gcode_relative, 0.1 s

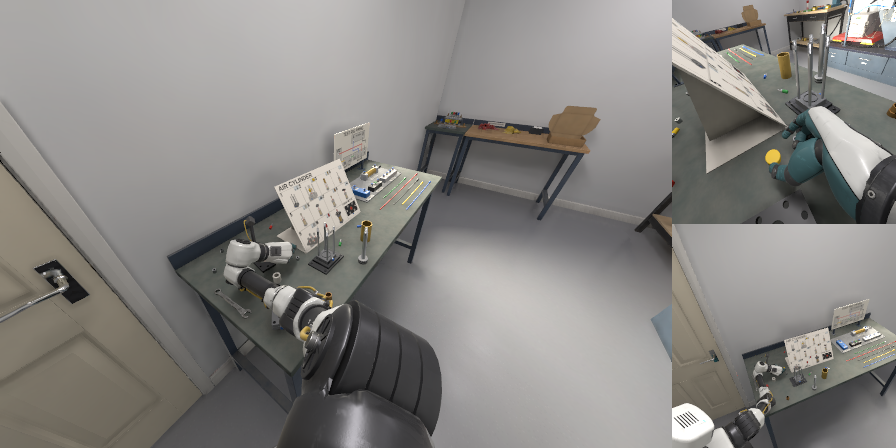R 387 -683 912, 24 -67 -70, -94 -34 0, 28, tips 15 17 124, 15 76 125, 6 43 74, -10 40 66, -21 39 60. Base. Head -74 35. Camera 22 -91 1510, 21 -79 -58, -96 -27 1

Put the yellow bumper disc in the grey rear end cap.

G91 G1 X2.7 Y-5.5 Z-8.8 A0.1 B-0.2 C0.2 S27.8
